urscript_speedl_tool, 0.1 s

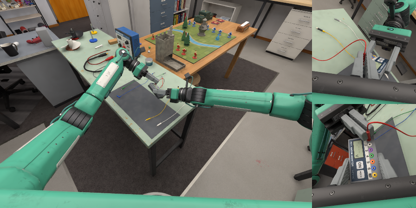R 11 484 509, -88 24 41, 47 61 64, 55. L 2 455 561, 83 48 -28, -11 -36 -93, 5. Camera 591, 0 75 66, 100 0 0

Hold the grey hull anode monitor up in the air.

speedl(in_tool([0.000, 0.000, 0.000, 0.00, 0.00, 0.00]), a=5) # right
rq_move(151) # right
speedl(in_tool([0.000, 0.003, 0.002, 0.00, 0.00, 0.00]), a=5) # left
rq_move(213) # left
